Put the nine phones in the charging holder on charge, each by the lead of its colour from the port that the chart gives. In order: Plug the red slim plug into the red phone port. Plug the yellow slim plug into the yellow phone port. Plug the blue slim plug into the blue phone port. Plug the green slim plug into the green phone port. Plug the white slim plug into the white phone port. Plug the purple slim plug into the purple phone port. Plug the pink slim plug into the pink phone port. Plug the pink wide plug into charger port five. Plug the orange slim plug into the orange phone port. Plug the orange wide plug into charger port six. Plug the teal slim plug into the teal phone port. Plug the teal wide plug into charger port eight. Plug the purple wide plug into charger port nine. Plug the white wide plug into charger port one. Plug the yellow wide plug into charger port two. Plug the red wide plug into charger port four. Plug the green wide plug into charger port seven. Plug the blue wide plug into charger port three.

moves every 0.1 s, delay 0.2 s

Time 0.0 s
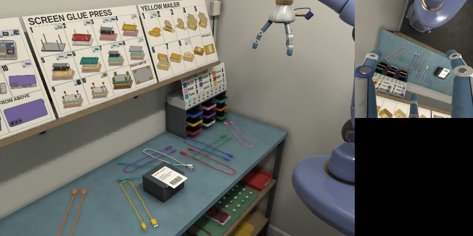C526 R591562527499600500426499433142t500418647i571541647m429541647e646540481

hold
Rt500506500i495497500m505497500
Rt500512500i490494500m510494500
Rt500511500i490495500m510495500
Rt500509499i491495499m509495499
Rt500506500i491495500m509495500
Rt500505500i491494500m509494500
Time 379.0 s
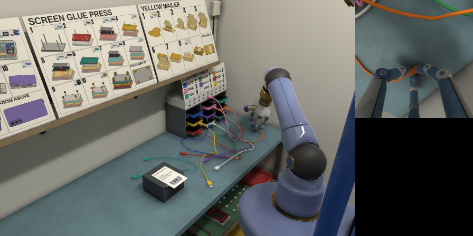C526 R603684595487598516536489593016t500483646i512507645m486508645e592590512

R501499499502500502500t500502499
R501499499506500505500i500501500m501498499
R501500498511500510500t500501499
R501501497516500514500i501501500m500498500
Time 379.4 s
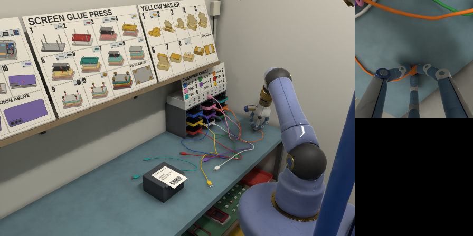C526 R604684595485597519536488592016t500483646i512507645m486509646e594588511

R502501496519500516500
R502501496519500516500t500500501m500499500
R502502497519499516500t500499501
R502503497520499517500i501500501
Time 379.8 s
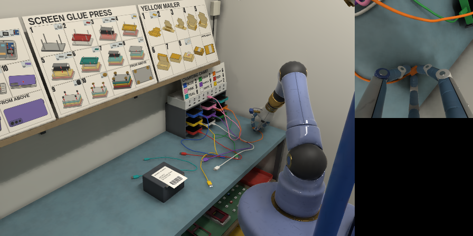C526 R604684594467585541541473587017t500484645i513508645m485509646e611580505

R502503497519500516500e559519487
R502502498516500514500
R502502499513500511500
R502502500510500508500
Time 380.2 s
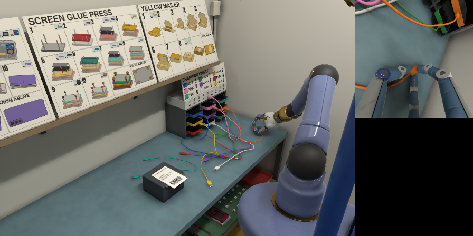C526 R604685593450561562548460578018t500484646i514508646m485510646e635587499

R501501500507500505500m501499499
R500501500503500503500
hold
hold
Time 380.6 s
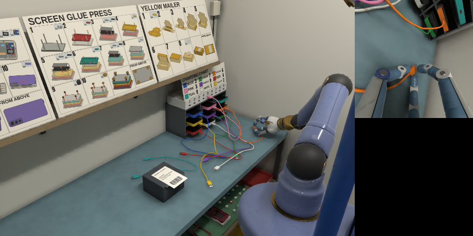C526 R605685593445547569552456573018t500483646i514508646m486509646e642592498

Rt500504499i496498498m504496499
R500500500t500505498i494496497m506495497
R500497500m504497498
R500492500t500502499i498499499m501499499
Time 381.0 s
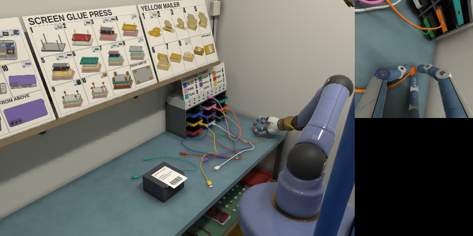C526 R605685593444547569552456573014t500485646i512507645m488508645e642592498

R500488500
R500486500t500501500i499500500m501499500
R499490500t500498502i503502503m497502503
Rt500501502i501500503m499500503
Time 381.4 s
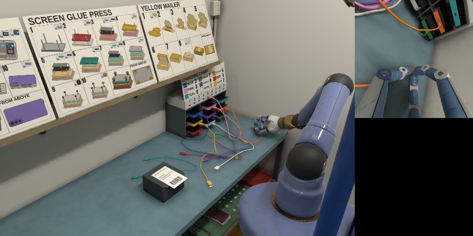C526 R605681593444547569553456573007t500487645i509505644m490506644e641589496

Ri499499502m500500502
Rt500504501i497498501m503498501
Rt500505500i495497500m504498500
Rt500505500i495497500m505497500
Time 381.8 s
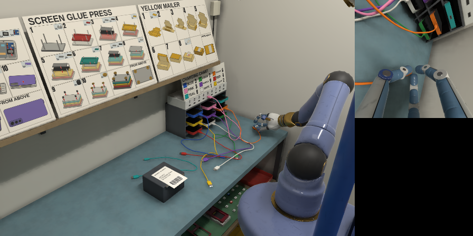C526 R604679593444547569552456573008t500488647i510506647m489506647e641588496

Rt500505500i495497500m505497500
Rt500502499i497498498m502499499
Rt500507497i491495495m508496496
Rt500511495i487492492m512493493
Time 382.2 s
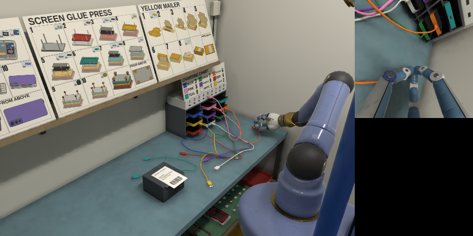C526 R604679593444547569552456573000t500492648i507504648m493504648e641588496

Rt500511494i486492491m513492492
hold
hold
Rt500510495
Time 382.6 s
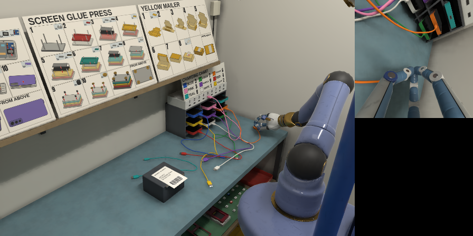C526 R604679593444547569552456573000t500494647i506504647m494504647e641588496

hold
hold
hold
R500487500499500499500i487492492m512493493
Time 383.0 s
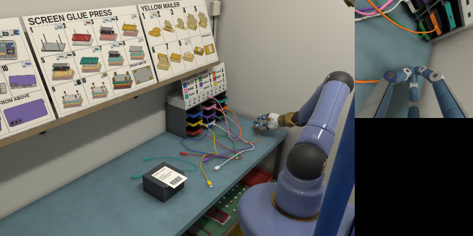C526 R604679593444547569552456573000t500494647i506504647m494504647e641588496

R500472500t500502497i495497495m505497495
R499458499498501498500t500492499i506503498m494503498
R499449500495502496500t500487500i512507500m489506500
R498447501489503492500t500488501m489506501
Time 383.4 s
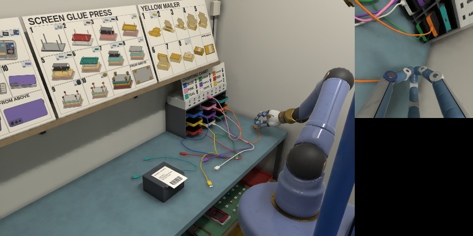C526 R604668593446549568552456573001t500491646i507504646m493504646e636579492

R497453502483504487500
R497469504477506484500i503502500
R497485505473507482500m499501500
R498495506471507480500
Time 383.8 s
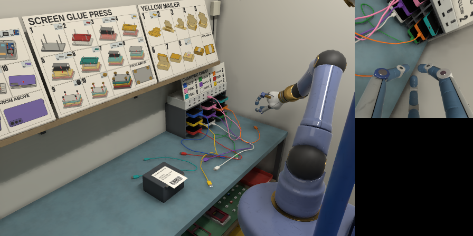C526 R604650594456568559550463578024t500480647i517510647m483510647e615564488

R499498507471509480500
R499501507472513482500
R499507506474516485500
R498528504481514490500
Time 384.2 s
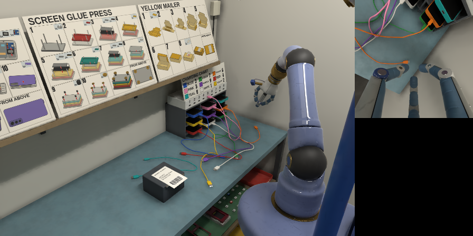C526 R603648595483595528553485583025t500479647i518511647m482510647e597574502

R499549503488510494500
R499551501494506497500
R500544501497502499500
R500533500498501499500
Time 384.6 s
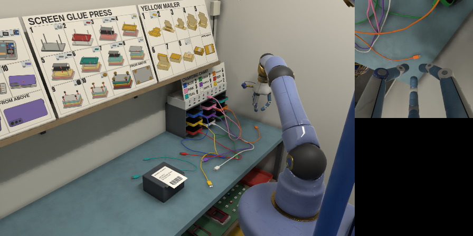C526 R603663596498600504567498575025t500479647i518511647m482510647e594592513

R500523501
R500511500
R500503499500500500500
R500500500
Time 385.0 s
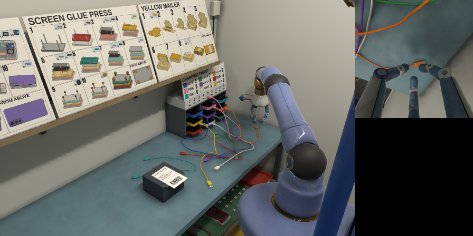C526 R603676596500600502568499573025t500479647i518511647m482510647e593598515

hold
hold
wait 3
R502503505500509500500
R504507509500518500500
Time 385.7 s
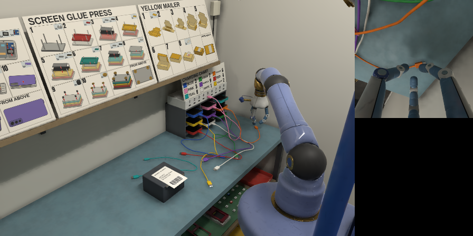C526 R603676596500600502568499573025t500479647i518511647m482510647e593598515

R504512508500517500500
R503514506500512500500
R501513504500506500500
R500511502
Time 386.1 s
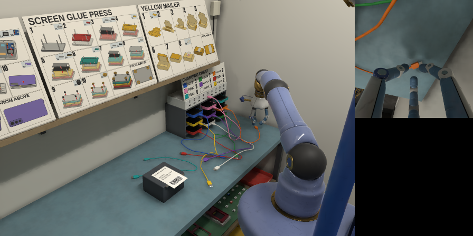C526 R605680599500600502582499557025t500479647i518511647m482510647e595606518

R500509500
R500508500
R500505500
hold
